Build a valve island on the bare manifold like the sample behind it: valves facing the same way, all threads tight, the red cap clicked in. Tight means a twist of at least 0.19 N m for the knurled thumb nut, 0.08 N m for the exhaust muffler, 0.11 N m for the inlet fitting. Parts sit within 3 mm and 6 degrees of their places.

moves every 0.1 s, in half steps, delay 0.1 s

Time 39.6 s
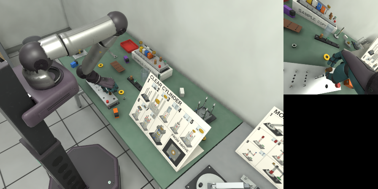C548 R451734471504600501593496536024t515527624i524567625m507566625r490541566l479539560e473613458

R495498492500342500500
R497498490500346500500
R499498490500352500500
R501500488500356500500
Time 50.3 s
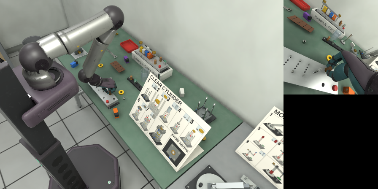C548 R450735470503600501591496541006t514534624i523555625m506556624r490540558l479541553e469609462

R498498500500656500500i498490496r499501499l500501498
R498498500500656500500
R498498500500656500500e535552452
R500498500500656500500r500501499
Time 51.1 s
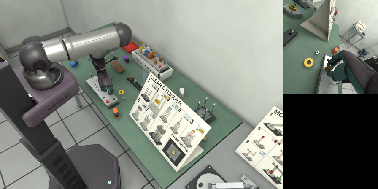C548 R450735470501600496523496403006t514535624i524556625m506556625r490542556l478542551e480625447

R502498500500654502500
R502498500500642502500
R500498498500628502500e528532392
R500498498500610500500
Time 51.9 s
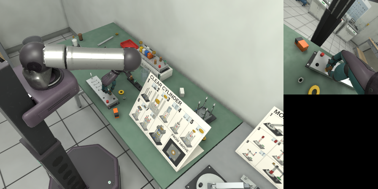C548 R451735470496600498414496449004t509536623i524554625m507558625r490543556l478542551e488632419

hold
Rt515521491m500487493
hold
Rt516522491
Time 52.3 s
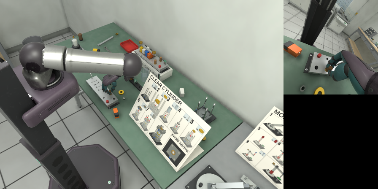C548 R451735470495600499405495468004t509537623i524553624m506559625r490543556l478542551e488632413

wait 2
R496496502t511513496i498495498m499491496
Rt502502500i500499500m500498500
R496494502t500498500i500502500m500502500
R496492502t500497500i500504500m500504500
R498486500t501493500i500508500m500508500r500499501l500499501
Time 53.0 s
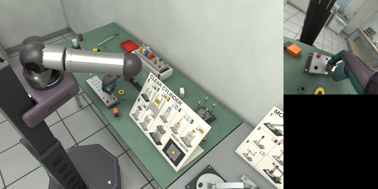C548 R451734470495600499405495469009t509534624i525556625m507560626r490543556l478542551e488632413

R500476500502496498500t504484500i499518499m500513500r500499502
R504460504502486498500t504487501i499518500r500498506l500499504
R509448509502472498500t504493500i499510500r500499504l501499504
R519454522502444498500t502499501i499501501m500501500l501499506
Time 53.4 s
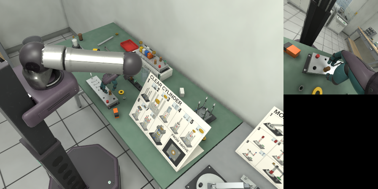C548 R451731470496600499406496467035t512522624i524572625m507572625r490541558l478541552e489630413

R528468535504420498500r500498503
R537486544504396498500t501500500r500498503l500499504e479492617
R542494552504382498500r500499503l500500502
R542496554502374498500
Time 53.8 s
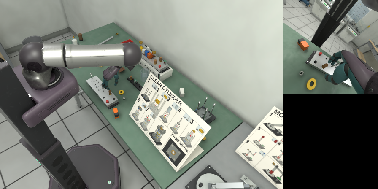C548 R455726475497600500423498436038t514521625i523573626m507573625r490539563l479539558e488626424

R544496556502370496500r500501501
R544498556502368496500r500501501
R546498555502368496500r500501501
R546498557502368496500r500500501
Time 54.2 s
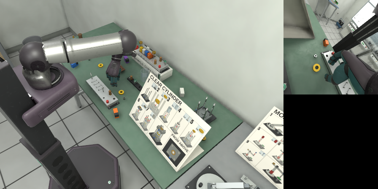C548 R463726484498600500489500401038t515520624i523573626m507573625r490540565l478539560e481622445

R546498557500368496500
R546498557499368494500e475464543
R546498555499368494500
R546498555499368494500
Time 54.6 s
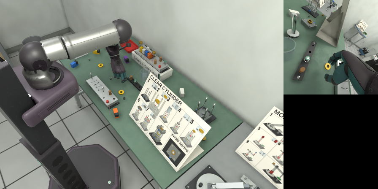C548 R469726492499600500548500412038t515520624i523573626m507573625r490540566l478539560e477618452

R546498553499368494500
R544502554498372496500
R542506550498380496500
R533518541498398496500e505482489
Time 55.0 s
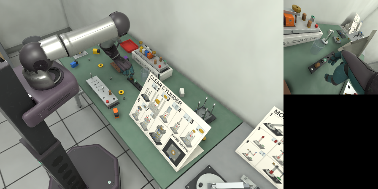C548 R477726501502600500593498464038t515520624i523573626m507573625r490540566l478539560e475611454

R525528527498422496500e507498489
R514530515500450498500
R507526507
R502516502502488500500
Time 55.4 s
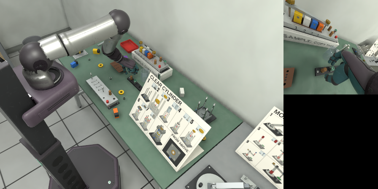C548 R481729507504600499599496512038t515520624i523573626m507573625r490540566l478539560e476609453

hold
hold
hold
hold
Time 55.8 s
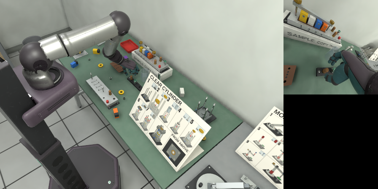C548 R482731507504600500599496515038t515520624i523573626m507573625r490540566l478539560e476610453

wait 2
R500506496t500504500i500494500m500495500
R501514494
R501524494i500494500m500494500
R502530496t500503501i500494500m500494500
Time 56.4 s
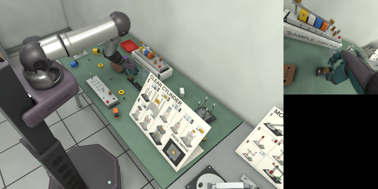C548 R482733507504600500599496515028t515524624i523567626m507568625r490540566l478539560e476611453

R500530496t500503501i500494500m500494500
R500524496t500504500i500494500m500494500
R498514498502500500500t500506500i500494500m500494500
Rt500506500i500494500m500494500
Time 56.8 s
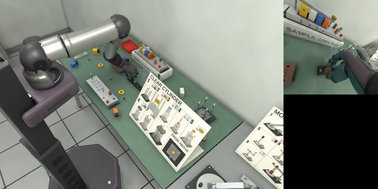C548 R482737507504600500599496515018t515527625i523561626m507561626r490540566l478539560e476614454

R500502498t500506500i500493500m500494500
R500500498t500506500i500493500m500494500
Rt500505499i500497499m499498499
Rt501512496i499495497m499495497r500501498l501500498
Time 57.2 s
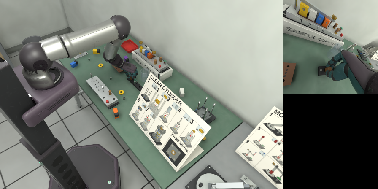C548 R482737507504600501599496515009t515532626i524555627m507556627r490540566l478539560e476615454

Rt502518493i498493496m499493495r500500497
Rt502518493i498491496m500492495r500500497l501500497
Rt502518494i497489496m500491496r500500497
Rr500500497l500500498
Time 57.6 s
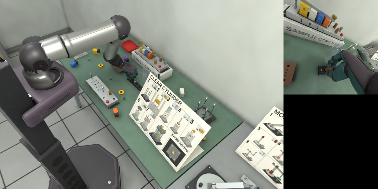C548 R482737507504600501599496515007t515534624i524556626m507556625r490540562l479539556e476615454

Rr500500497l500500498
Rr500500497l500500498
R500488498
R500474498r500501498l500501498
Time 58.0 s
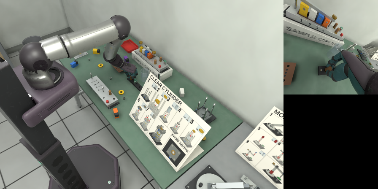C548 R482737507504600501599496515007t515533624i524555626m507556625r491540559l479540554e476615454

R498440496500498500500
R493408491500494500500e507424473
R477388474500478500500r499501499l500501498e509398455
R458388450498456502500e509386437
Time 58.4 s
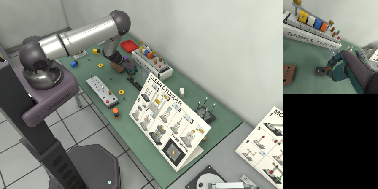C548 R481728506504600501599496517007t515533624i524555626m507556625r491541558l479541553e476609453

R431414421498426502500e513396420
R408444393498400502500r500501499e519418401
R388472373498384502500e528448386
R374488363500374502500e532476374
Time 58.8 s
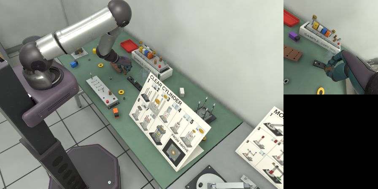C548 R470715493504600501580496559007t515533624i524555626m507556625r490542556l478541551e479591437

R368498361500370502500e535494363
R368510363502370502500
R382530376502382502500
R400554392502400502500
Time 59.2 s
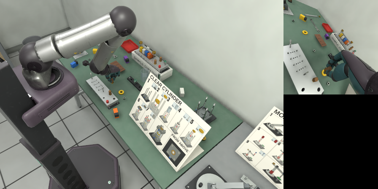C548 R453715475502600503533497594007t515533624i524555626m507556625r490542556l478541551e483590422

R429574423502430502500
R456584450500456502500
R477572474500476502500e516580476
R489552489
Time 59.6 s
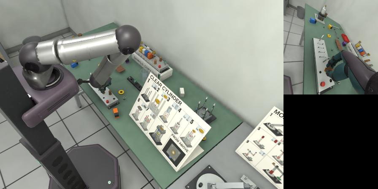C548 R442727463500600504495496600007t515533624i524555626m507556625r490542556l478541551e488603409

hold
R498512498
hold
hold
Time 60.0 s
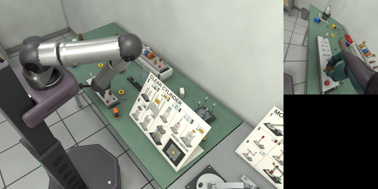C548 R441731462499600504493496600007t515533624i524555626m507556625r490542556l478541551e489607408

hold
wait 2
R498502502500502496500
R498502504497502494500
R496504502497500494500
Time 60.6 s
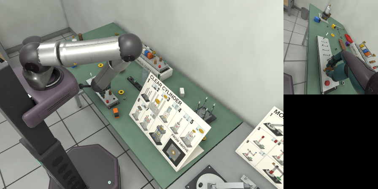C548 R441731462500600504493496600007t515533624i524555626m507556625r490542556l478541551e489607409

R498506500
R498506498500500496500
R498506498500502498500
R498504500500512498500
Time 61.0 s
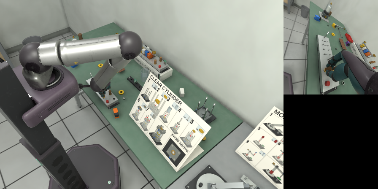C548 R441732463503600503493497600007t515533624i524555626m507556625r490542556l478541551e489608413

R498504500500524500500
R498504500500540500500
R498504498500550500500
R498502498500556500500e504548500
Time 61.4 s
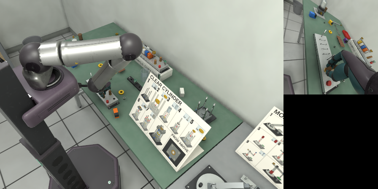C548 R441733463503600503507497600007t515533624i524555626m507556625r490542556l478541551e489610414

R500502496500554498500
R500502496500540498500
R498502498
hold
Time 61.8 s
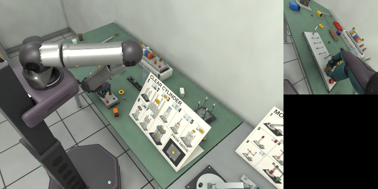C548 R441733463504600502533497594007t515533624i524555626m507556625r490542556l478541551e489619414

hold
hold
hold
R500500498e500494514
Re494480553
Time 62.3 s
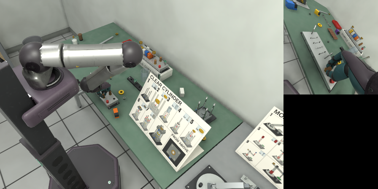C548 R441734463504600501534497594007t515533624i524555626m507556625r490542556l478541551e489619414

Re485470588
Re478462613
Re469460624
Re461464625
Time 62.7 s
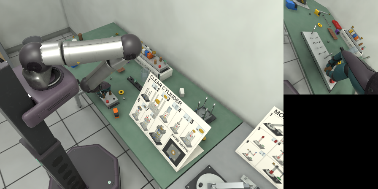C548 R441734463504600502534497594007t515533624i524555626m507556626r490542556l478541551e487614429

Re452468628
Re443472627
Re435476626
Re429482620
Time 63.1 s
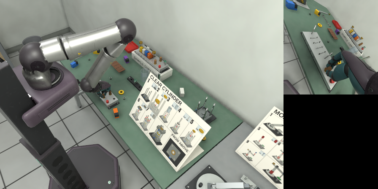C548 R441734463504600502534497594007t515533624i524555626m507556625r490542556l478541551e479610448

R498500498500500500500e424486615
Re417492610
Re409498606
Re421502585
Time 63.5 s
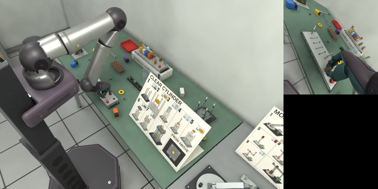C548 R441734463504600502534497594007t515533624i524555626m507556626r490542556l478541551e467608465

R500502498
hold
R500502498
R500502498500506500500
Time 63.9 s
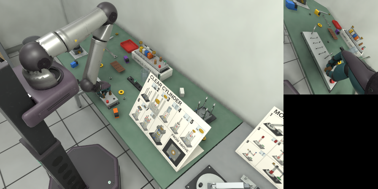C548 R441734463504600502534497594007t515533624i524555626m507556625r490542556l478541551e460609471

R500502498500518500500
R500502498500538500500
R500502498500560500500
R500502500500590500500
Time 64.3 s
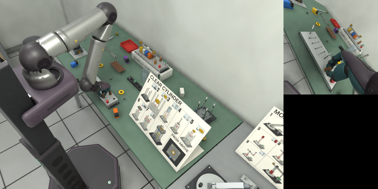C548 R441734463504600502541497591007t515533624i524555626m507556625r490542556l478541551e461609471

R500502500500616500500
R500502498500636500500
R500502498500648500500
R500502498498654500500
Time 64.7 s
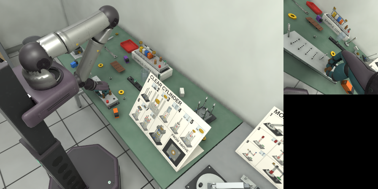C548 R441734463504600500587497549007t515533625i524554626m507555625r490542556l478541551e464613468

R500502498498656500500e549536452
R498502496498656500500
R498502496500656502500
R498502496500656502500e556542423
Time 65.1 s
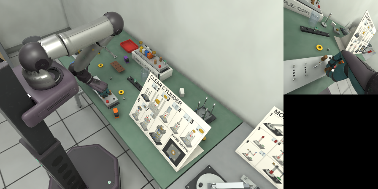C548 R441734463503600497595496470007t514533625i524554625m507555625r490542556l478541551e471619461

R498502498500656502500
R498502498500656502500e556548403
R498500498500654502500
R498500498500654502500
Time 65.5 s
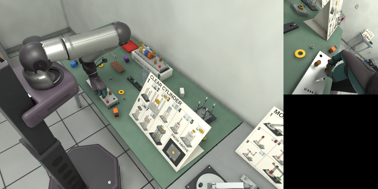C548 R441734462500600496543497410007t514533625i524554626m507555625r490542556l478541551e479625448

R498502498500656502500
R498500500500656502500e543536362
R498500500500656502500
R498500500502656502500
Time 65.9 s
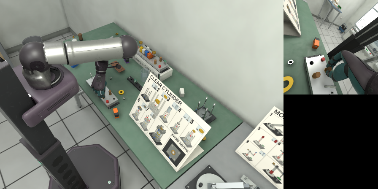C548 R441734462497600498464497407007t514533625i524554626m507555625r490542556l478541551e486630429

R500500500502656502500t504519494r500501499
R500500500502656502500
R500500500502656502500e495518324
R500500500502642502500
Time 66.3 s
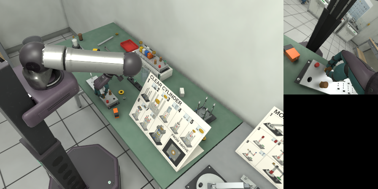C548 R441734462497600501407498463007t515533625i524554626m507555625r490543556l478541551e489632404

R500500500502620502500
R500500500502586502500
hold
hold
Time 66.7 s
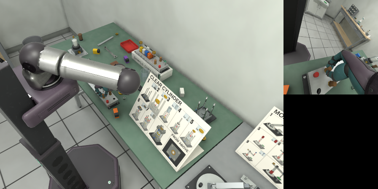C548 R441734463498600503402498519007t515533625i524554626m507555625r490543556l478541551e487633390

R500500500500510500500
hold
hold
hold
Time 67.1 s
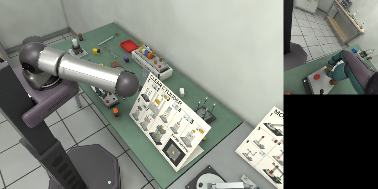C548 R441734463498600503404497529007t515533625i524554626m507555625r490543556l478541551e486632387

Rt505518494i498492497
R500500498502498500500t502509498i499496499m499496499
R500500498502494500500t500499500i500500499m500501500
R502500498498476502500t499497500i500502500m500502500
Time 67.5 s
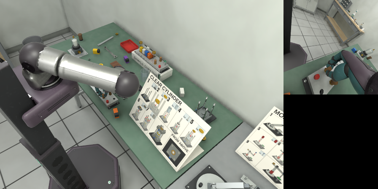C548 R441734463498600503404497529008t515532625i524555626m507556626r490543556l478541551e486632386

R504500500496454504500t500496500i500504500m501504500
R504500502494416503500t500492500i501511500m500511500r500498502l500499501
R500500502496380502500t500496500i500512499m500511499r500499504l500499503
R498500502498354500500t500499499i499507499r500497505l501498506
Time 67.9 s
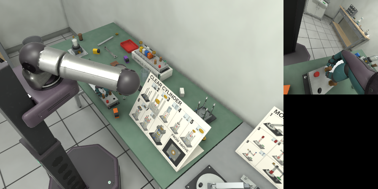C548 R441734462496600501400496502022t515526625i524563626m507564626r490542557l478541551e488633398

R496498502498342500500t500502500i499501500m499501500r500499506e497490677
R496498502498338500500
R496496502498336500500m500498500r500501503l500500502
R498498502500334498500r500500502l500500502
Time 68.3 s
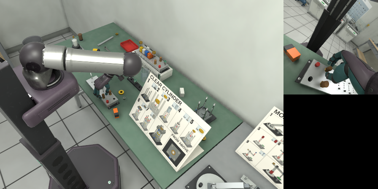C548 R441734462496600498424496436025t515527625i523567625m506568625r490540563l479539557e488632418

R498498500500334498500m500499500r500500502e454470650
R498498500500334498500l500500502
R498498498498334498500r500500501
R496498500498334498500e444458613
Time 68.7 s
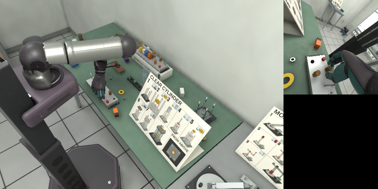C548 R441734463500600496512497401024t515527625i523566625m506566625r490540565l479539559e480626446

R496498500500334498500
R496498498500334498500
R496496496500334500500e440460579
R496496496500334500500
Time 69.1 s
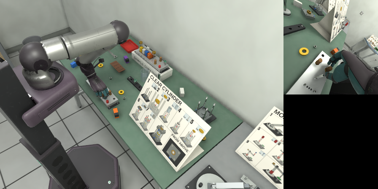C548 R441734463504600498584496446024t515527625i523566625m506566625r490540566l478539560e471620461

R496496496500334500500e448464558
R496498496500334500500
R495498494500334500500
R495498492500334500500e460472537
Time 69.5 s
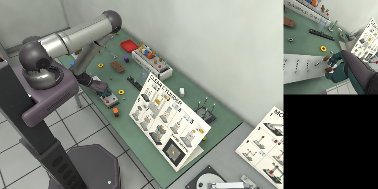C548 R442734463505600501595495531024t515527625i523566625m506566625r490540566l479539560e463614470

R495498490498336500500e467474526
R495498490498336502500e470470521
R497498492498338500500m501504501e463472526
R499498488498360500500
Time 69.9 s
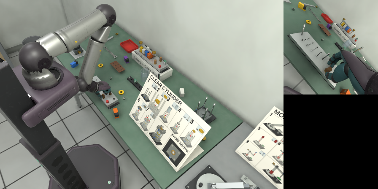C548 R441734464503600504547495588023t515527625i523566625m506565625r490540566l479539560e458611473

R500498486498388500500
R501498488498428502500
Rm500499500
hold
